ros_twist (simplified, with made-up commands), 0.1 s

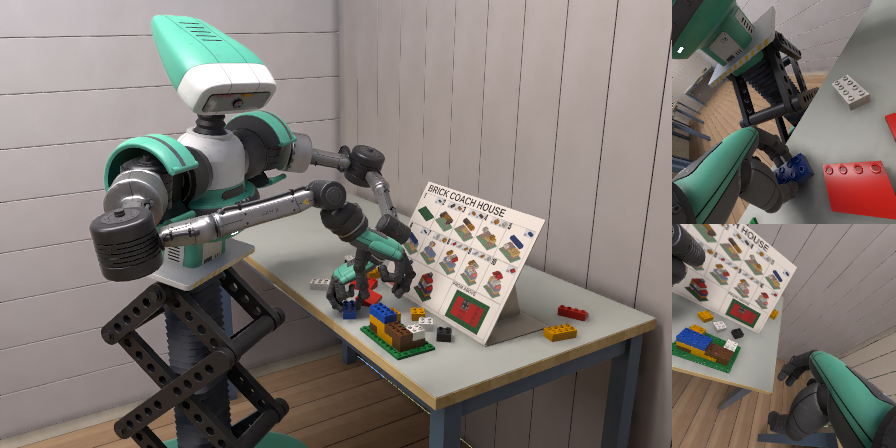R 519 -150 961, 0 1 -100, 79 61 1, 44, tips 15 17 124, 24 77 125, 6 77 125, -10 40 66, -22 39 60. L 334 127 784, 0 0 -100, 91 42 0, 25, tips 15 -25 124, 24 -66 125, 5 -66 125, -10 -40 61, -21 -40 55. Base. Camera 894 -1172 1426, -40 87 -30, 91 41 -1

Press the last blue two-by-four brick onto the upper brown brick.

right_twist: {linear: {x: 0.000, y: 0.000, z: 0.000}, angular: {x: 0.00, y: 0.00, z: 0.00}}
right_gripper: {position: 0.044}
right_thumb: {thumb_x: 0.000, thumb_y: 0.000, thumb_z: 0.000}
right_index: {index_x: 0.000, index_y: 0.000, index_z: 0.000}
right_middle: {middle_x: 0.000, middle_y: 0.000, middle_z: 0.000}
right_ring: {ring_x: 0.000, ring_y: 0.000, ring_z: 0.000}
right_little: {little_x: 0.000, little_y: 0.000, little_z: 0.000}
left_twist: {linear: {x: 0.015, y: 0.001, z: 0.070}, angular: {x: 0.00, y: 0.00, z: 0.00}}
left_gripper: {position: 0.011}
left_thumb: {thumb_x: -0.004, thumb_y: 0.015, thumb_z: 0.010}
left_index: {index_x: 0.002, index_y: -0.014, index_z: 0.009}
left_middle: {middle_x: 0.004, middle_y: -0.013, middle_z: 0.010}
left_ring: {ring_x: 0.000, ring_y: 0.000, ring_z: 0.000}
left_little: {little_x: -0.002, little_y: 0.001, little_z: -0.013}
cmd_vel: {linear: {x: 0.000, y: 0.000}, angular: {z: 0.00}}
